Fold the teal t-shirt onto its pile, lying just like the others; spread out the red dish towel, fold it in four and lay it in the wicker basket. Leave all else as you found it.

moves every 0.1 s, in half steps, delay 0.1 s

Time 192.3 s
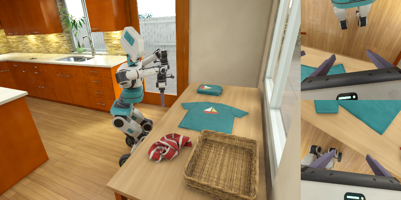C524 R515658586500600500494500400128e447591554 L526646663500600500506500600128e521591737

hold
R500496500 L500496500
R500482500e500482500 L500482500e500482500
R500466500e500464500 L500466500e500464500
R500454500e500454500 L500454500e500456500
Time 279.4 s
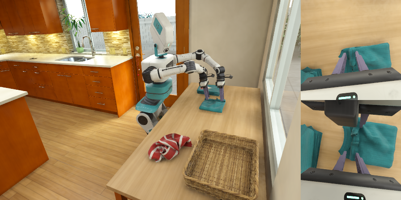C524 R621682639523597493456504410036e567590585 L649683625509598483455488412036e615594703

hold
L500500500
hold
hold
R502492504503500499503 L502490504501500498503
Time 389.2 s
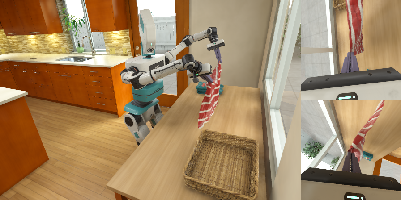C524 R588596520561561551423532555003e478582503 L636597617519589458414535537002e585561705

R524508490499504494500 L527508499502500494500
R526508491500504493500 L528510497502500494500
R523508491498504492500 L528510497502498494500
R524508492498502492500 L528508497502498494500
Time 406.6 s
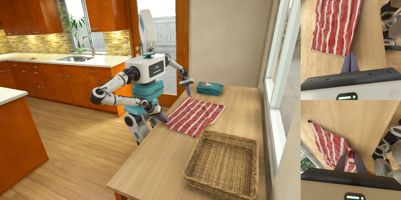C524 R518682551558577525424541551032e414603508 L584685654515584448414537534002e532606748

R501482488492500519503
R501480488493500517500
R501478488492500516500e535498485
R502480489492500516500
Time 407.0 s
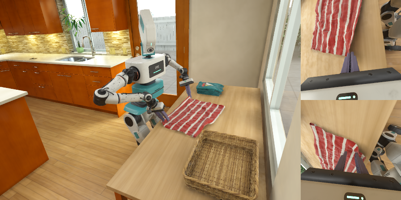C524 R518678549547586520419533549032e420604505 L584685654515584448414537534002e532606748

R502482489493500514500
R501486491495500511500
R501488496497500508500
R501494498
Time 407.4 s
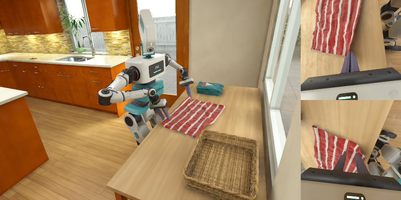C524 R519674547537591516416526547035e427604502 L584685654515584448414537534002e533606748

R501498498
hold
hold
R500500500 L500500500500500500520
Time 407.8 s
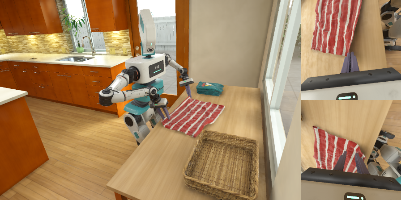C524 R519673546536592515415525547035e428604502 L584685654515584448414537534002e533606748

hold
hold
hold
hold
hold
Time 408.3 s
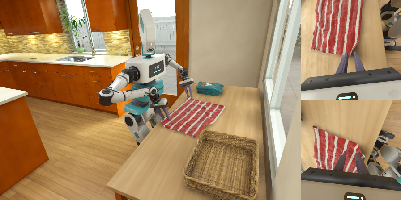C524 R519673546536592515415525547035e428604502 L584685654515584448414537534022e533606748

hold
hold
L499500504501500503500
L502498511504500505500
L505498521505502506507e500500500
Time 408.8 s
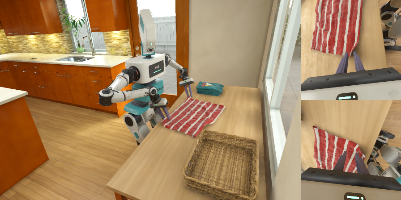C524 R519673546536592515415525547035e428604502 L584685654514584448413536534022e533606748

L510496531507502504500
L512492532509502504512
L513490531512502503500
L513482523515504503512
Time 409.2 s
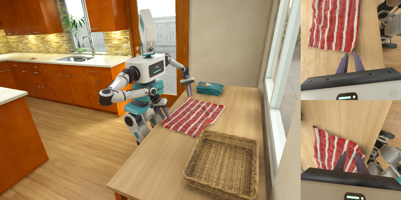C524 R519673546536592515415525547035e428604502 L585684660511587452412531537027e532605748

L513472513518506502500
L513466506519508503504
L513462502518508502500
L512464501513506502500e537498491
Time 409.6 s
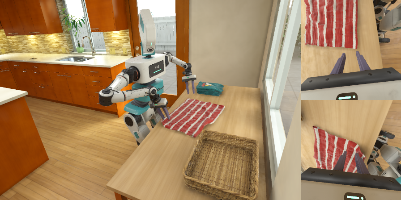C524 R519673546536592515415525547035e428604502 L588678664507593463414524544043e539603748

L507472497509504501500e531502490
L507482497507502500500e519504496
Le508504498
hold
